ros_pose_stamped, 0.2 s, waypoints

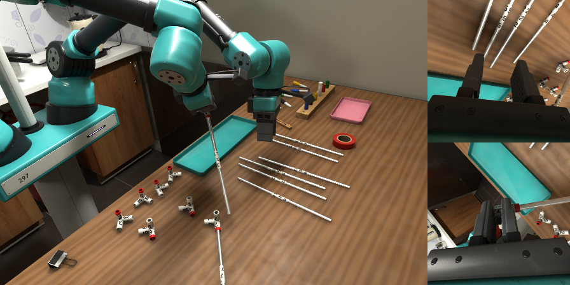R 673 76 211, -10 61 -78, 53 -64 -56, 12. L 792 163 104, 8 -23 -97, 17 -96 24, 40. Camera 1027 -472 533, -44 70 -55, 87 49 -8
right_pose: {position: {x: 0.6727, y: 0.0764, z: 0.2113}, orientation: {x: -0.904, y: -0.275, z: -0.045, w: 0.326}}
right_gripper: {position: 0.0117}
left_pose: {position: {x: 0.7923, y: 0.1629, z: 0.1043}, orientation: {x: 0.988, y: 0.091, z: 0.031, w: 0.117}}
left_gripper: {position: 0.0399}

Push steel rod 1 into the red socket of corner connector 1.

right_pose: {position: {x: 0.6767, y: 0.0726, z: 0.1753}, orientation: {x: -0.920, y: -0.294, z: -0.074, w: 0.248}}
right_gripper: {position: 0.0000}
left_pose: {position: {x: 0.8023, y: 0.1722, z: 0.1032}, orientation: {x: 0.991, y: 0.040, z: 0.088, w: 0.091}}
